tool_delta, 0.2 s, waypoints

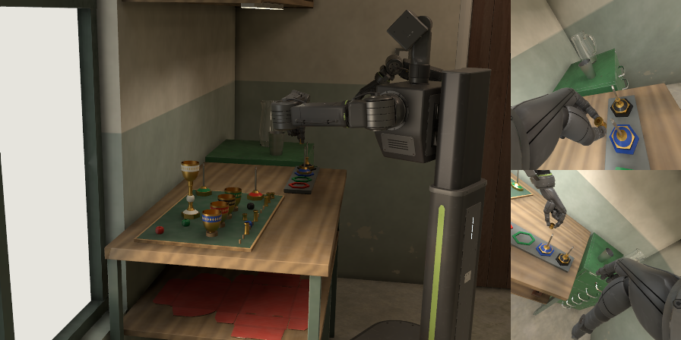R 451 365 2628, 0 100 0, -90 0 43, 81, tips 13 -10 103, 18 89 104, 3 90 105, -11 90 102, -24 88 86. L 185 478 2513, 24 97 8, 34 -1 -94, 3, tips 13 -29 104, 13 -51 105, 5 -38 53, -9 -36 47, -18 -35 42. Base. Camera 1394, 0 23 97, 100 -1 0

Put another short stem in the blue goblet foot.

R500500500t500500500 L510490502501500500497t501490496i502511496m500500500r500500500l500500500 B500500500
